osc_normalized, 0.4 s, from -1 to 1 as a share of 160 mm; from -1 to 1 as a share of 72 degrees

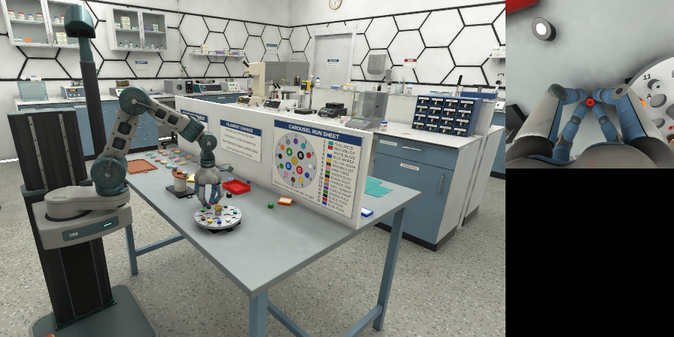R 291 459 872, 0 0 -100, 49 -87 0, 21, tips 0 -19 158, 20 0 158, 0 20 158, -20 0 158. Base. Camera 1244 -119 1407, -72 61 -33, 64 76 2

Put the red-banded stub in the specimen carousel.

[0.000, 0.000, 0.000, 0.000, 0.000, 0.000, 0.87, 0.000, 0.033, -0.001, -0.037, 0.000, 0.000, 0.000, -0.036, -0.002, 0.040, 0.000, -0.001, 0.000, 0.000, 0.000]
